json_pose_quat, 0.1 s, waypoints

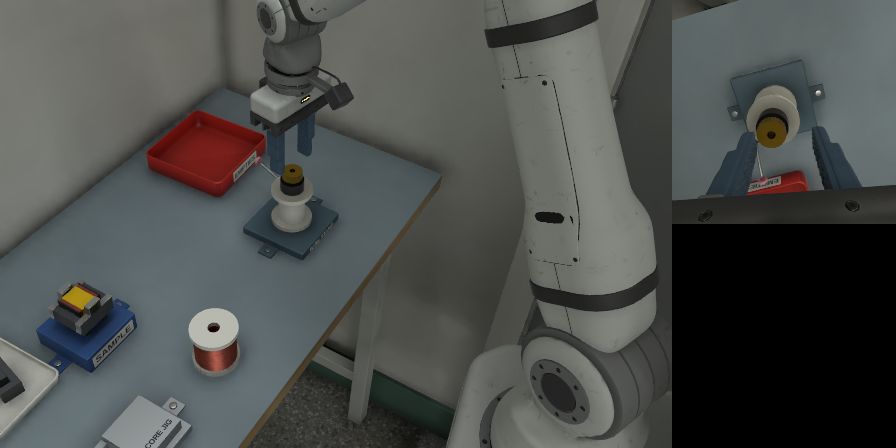R 484 -281 157, -1 0 -100, 35 94 0, 46. Base. Camera 188 480 821, 20 -69 -70, -94 -33 5
{"arm": {"position": [0.484, -0.281, 0.157], "rotation": [0.005, -0.175, -0.984, -0.001], "gripper": 0.046}, "base": [0.000, 0.000, 0.000]}

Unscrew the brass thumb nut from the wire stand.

{"arm": {"position": [0.488, -0.297, 0.129], "rotation": [0.005, -0.174, -0.985, -0.001]}}
